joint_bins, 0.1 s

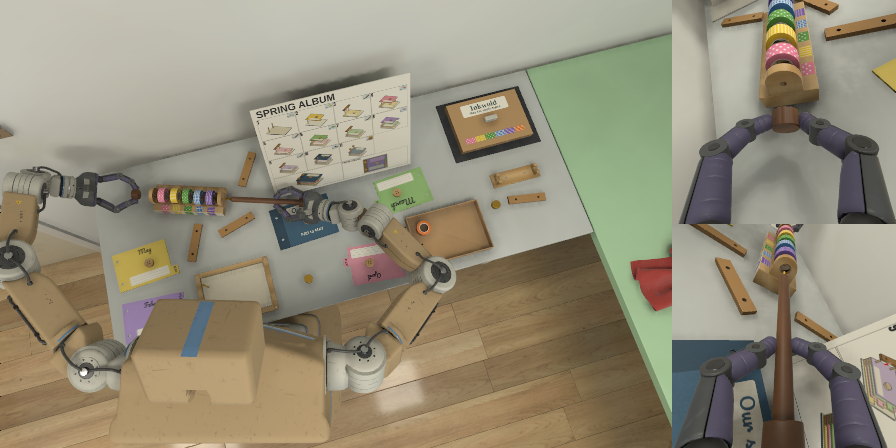R joints 60 44 -64 102 -35 7 119, 468 -58 54, 28 88 -39, 87 -5 50, 9, tips 0 -13 145, 0 12 146. L joints 103 49 -124 51 -48 72 105, 490 357 54, 9 -79 -61, -98 5 -21, 21, tips 0 21 145, 0 -17 145. Torso joints 388. Base. Camera 101 -214 1264, 24 -1 -97, 0 -100 1

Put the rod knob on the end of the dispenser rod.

128 124 128 128 128 125 129 0 128 128 128 128 128 128 128 128 128 128 128 128 128 12 128 128 128 128 128 128 128 128 128 128
